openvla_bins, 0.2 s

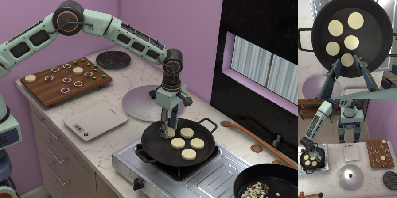R 73 107 1526, -2 81 58, -57 47 -67, 48. Base. Camera 1101, 2 -82 -57

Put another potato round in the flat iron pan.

128 129 129 128 128 128 101 128 128 128
